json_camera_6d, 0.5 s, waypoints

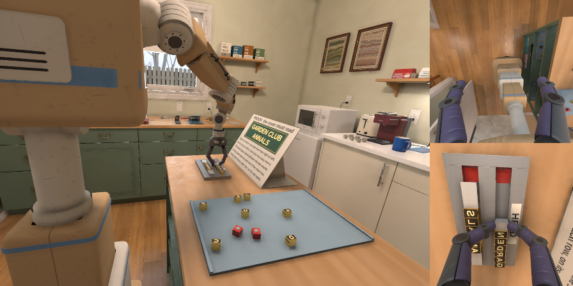R 9 105 1028, -6 96 29, 96 -2 28, 19, tips 0 -18 146, 0 18 146. L -571 -239 772, -6 96 27, 96 -2 28, 126, tips 0 75 146, 0 -74 147. Base. Camera 416, 6 -96 -27
{"right": {"position": [0.009, 0.105, 1.028], "rotation": [-0.272, -0.294, 0.916, 0.960, -0.024, 0.277], "gripper": 0.019, "thumb": [0.000, -0.018, 0.146], "index": [0.000, 0.018, 0.146]}, "left": {"position": [-0.571, -0.239, 0.772], "rotation": [-0.278, -0.278, 0.919, 0.959, -0.023, 0.283], "gripper": 0.126, "thumb": [0.000, 0.075, 0.146], "index": [0.000, -0.074, 0.147]}, "base": [0.000, 0.000, 0.000]}

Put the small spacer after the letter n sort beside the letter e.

{"right": {"position": [0.009, 0.109, 1.027], "rotation": [-0.273, -0.294, 0.916, 0.960, -0.024, 0.278], "gripper": 0.005, "thumb": [0.000, -0.019, 0.146], "index": [0.000, 0.017, 0.146]}, "left": {"position": [-0.571, -0.239, 0.772], "rotation": [-0.278, -0.279, 0.919, 0.959, -0.023, 0.283], "gripper": 0.126, "thumb": [0.000, 0.075, 0.146], "index": [0.000, -0.074, 0.147]}, "base": [0.000, 0.000, 0.000]}
